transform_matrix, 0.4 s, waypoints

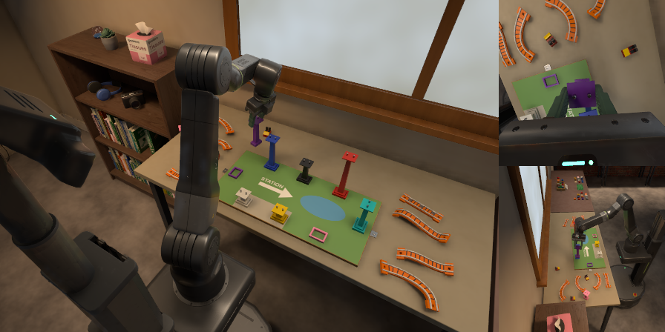R 610 130 1016, 7 26 -96, 98 -22 1, 42. Base. Camera -216 -359 1706, 61 39 -70, 52 -86 -2
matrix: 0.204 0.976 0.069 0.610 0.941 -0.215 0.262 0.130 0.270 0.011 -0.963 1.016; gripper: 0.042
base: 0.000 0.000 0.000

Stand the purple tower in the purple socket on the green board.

matrix: 0.034 0.999 0.019 0.523 0.964 -0.038 0.263 0.158 0.263 0.009 -0.965 0.981; gripper: 0.032
